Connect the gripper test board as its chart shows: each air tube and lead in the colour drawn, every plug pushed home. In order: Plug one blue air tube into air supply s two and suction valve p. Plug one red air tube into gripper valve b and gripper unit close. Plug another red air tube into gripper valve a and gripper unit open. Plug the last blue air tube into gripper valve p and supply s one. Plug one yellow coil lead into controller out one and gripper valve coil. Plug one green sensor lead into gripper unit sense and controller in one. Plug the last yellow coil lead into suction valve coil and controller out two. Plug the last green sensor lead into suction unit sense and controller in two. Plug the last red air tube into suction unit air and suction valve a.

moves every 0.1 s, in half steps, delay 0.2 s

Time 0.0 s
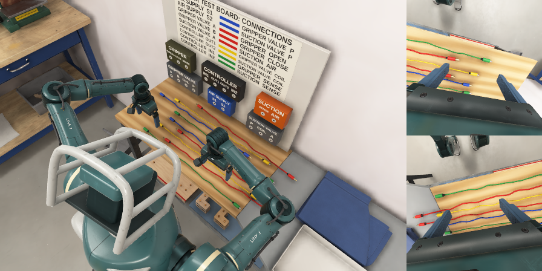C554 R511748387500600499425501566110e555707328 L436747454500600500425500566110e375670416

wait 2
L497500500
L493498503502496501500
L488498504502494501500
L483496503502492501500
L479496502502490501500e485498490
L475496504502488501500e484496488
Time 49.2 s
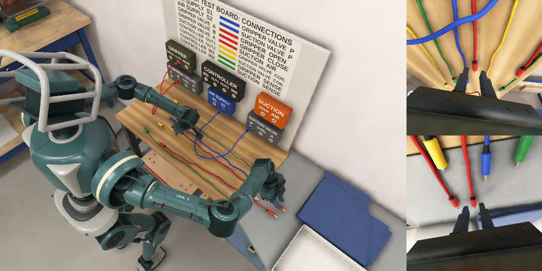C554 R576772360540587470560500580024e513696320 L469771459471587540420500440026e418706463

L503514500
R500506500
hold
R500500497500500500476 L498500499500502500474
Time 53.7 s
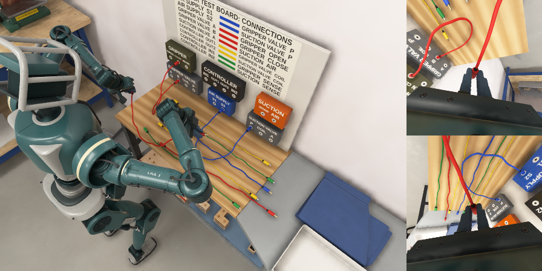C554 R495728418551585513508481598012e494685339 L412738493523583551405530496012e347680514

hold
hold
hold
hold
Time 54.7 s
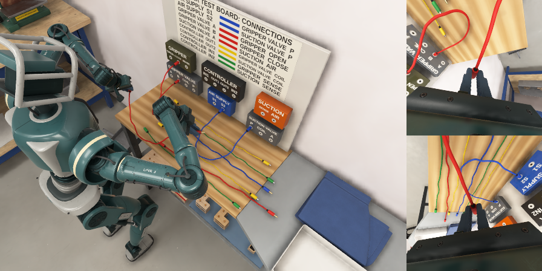C554 R493728420551585513508481598012e491685343 L410738495523583551405530496012e343680517

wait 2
R487494525503494500500 L509500511500504497500
R474490553504488501500 L520502524501510496500
R462484581506482499500 L530504536500514493500
R456482596507478500500 L539506542500518490500
R450480604509476501500 L541504546498518489500
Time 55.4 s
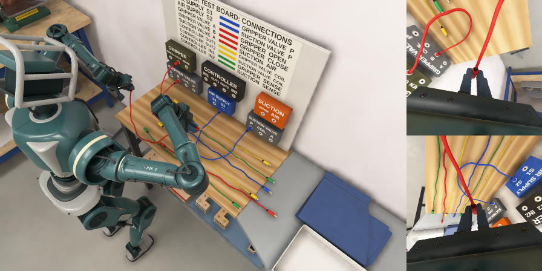C554 R490727425550585516504479598012e492684347 L412738497526582550405531499012e341681518

R449480603509476501500e502476587 L541504546498520489500e470510504
R449478606510474500500e496476585 L541504546500520490500
R450480604512474501500e491484582 L541504546500520490500
R450480604510474503500e488488580 L539506545497520490500
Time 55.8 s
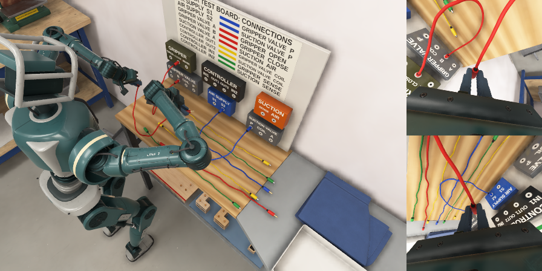C554 R480723446546584528488474596012e494679366 L420739507538581545408538511012e335684519

R450482604509474504500 L539504545495520489500
R451482607510474503500 L539506542496522488500
R452484606510474503500 L537508541496522488500
R453486607508474503500 L537510538495522489500
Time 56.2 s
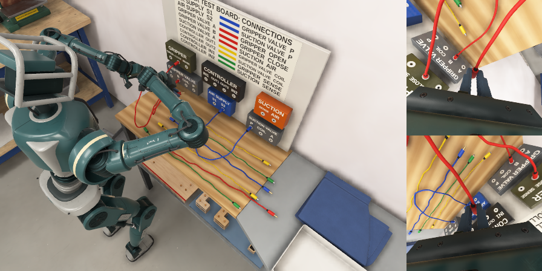C554 R469719468539582542471468590012e491676384 L428740517550578538413544523012e331687519

R453488607509474504500 L535512537495522489500
R452494608509474504500 L533516533495522489500
R453500607509474504500 L530520531495522489500
R455512605509474504500 L527528521495522489500e506512499
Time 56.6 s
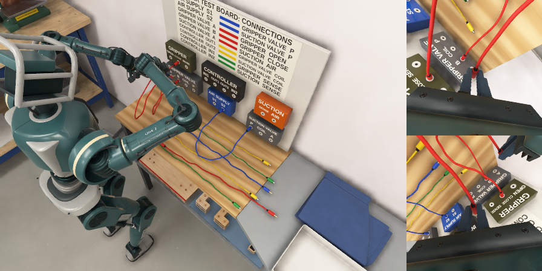C554 R459716491528580553456462581012e486676399 L436743525561575526422552535012e329690519

R457524605510474507500e463528562 L521536512493524490500e507518500
R464536599510474507500 L517544504493524490500
R474544592508476506500 L512548501494522491500
R491544575507480505500 L515546503496516492500
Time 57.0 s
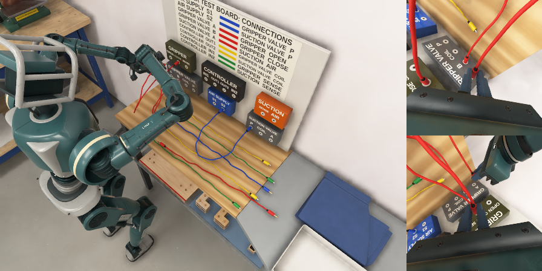C554 R448718513514578561444455569012e478681414 L441749530570570513433559545012e330694519

R505534555505486503500 L517534510496510495500
R509518529 L511518508498506499500
hold
hold
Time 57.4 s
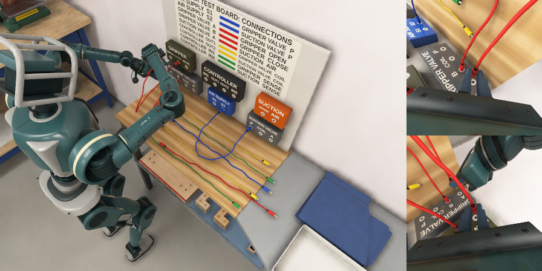C554 R445727530502575566436450559012e471689423 L445758532575566501442564550012e333702519

hold
R503502500
hold
R503502500
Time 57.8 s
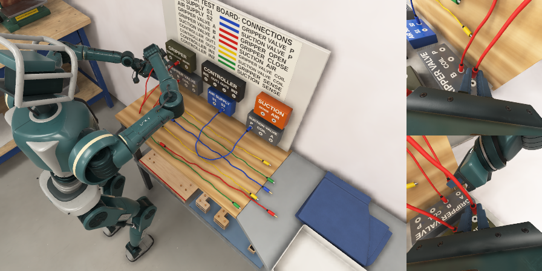C554 R445727531501575566436450558012e471689423 L445758532575567500443564551012e333703519

L501500498
R503500500
hold
hold
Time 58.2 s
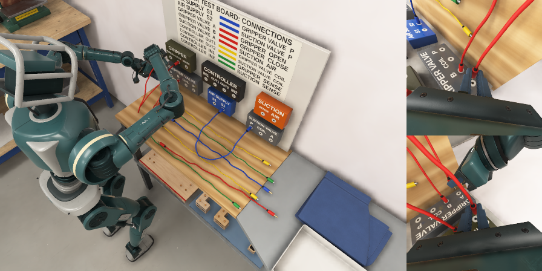C554 R446728531501575566436450558012e471689423 L445758532575567500443564551012e333703519

hold
hold
hold
hold
